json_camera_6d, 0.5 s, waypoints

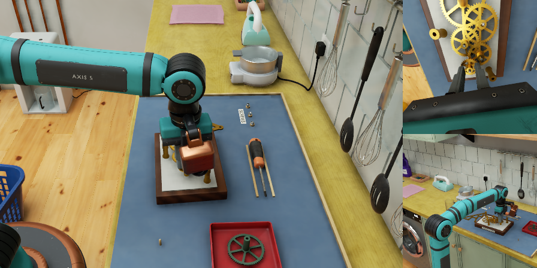R -36 65 912, -1 79 61, 98 -12 18, 22. Camera 694, 1 -80 -61
{"arm": {"position": [-0.036, 0.065, 0.912], "rotation": [-0.214, -0.597, 0.774, 0.977, -0.123, 0.175], "gripper": 0.022}}

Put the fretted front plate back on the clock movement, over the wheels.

{"arm": {"position": [-0.036, 0.051, 0.903], "rotation": [-0.231, -0.595, 0.770, 0.973, -0.132, 0.190], "gripper": 0.023}}
